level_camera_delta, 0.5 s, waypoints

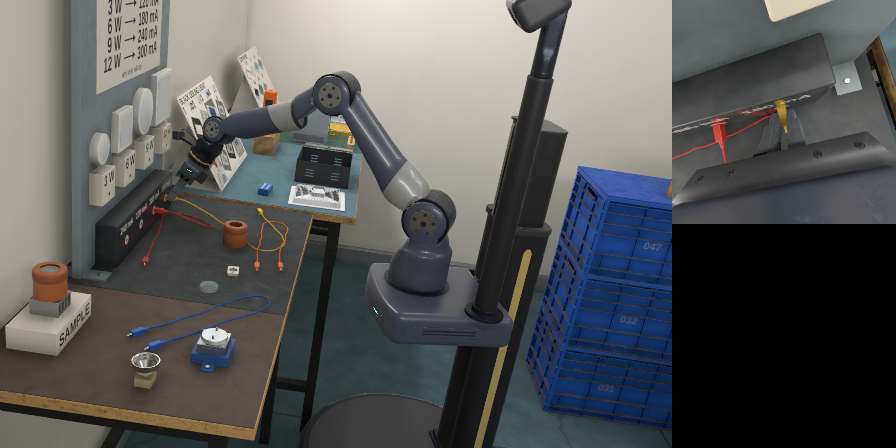R -349 648 1735, -50 87 3, 5 0 100, 11. Base. Camera 704, 5 36 93, 99 -13 0

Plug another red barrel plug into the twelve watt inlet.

R506493499500499502515 B500500500
